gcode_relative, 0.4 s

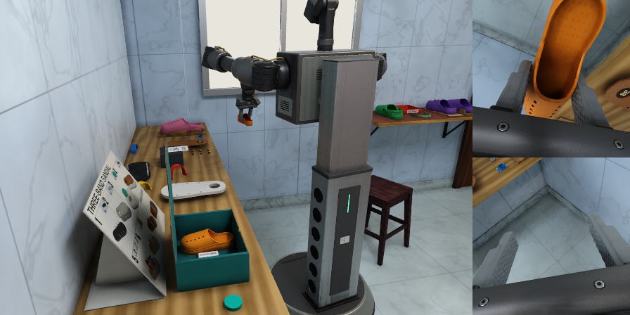R 678 -214 270, 57 62 -53, 74 -68 0, 79. L 571 137 172, 28 1 -96, -6 100 0, 42. Base. Camera -1144 846 611, 88 -33 -34, -36 -93 -2

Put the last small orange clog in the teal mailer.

T1 G91 G1 X0.2 Y0.7 Z-0.3
T2 G91 G1 X0.0 Y0.4 Z-0.1 A0.0 B0.0 C0.0 S38.8
M100 (base) -126.1 -4.3 3.9
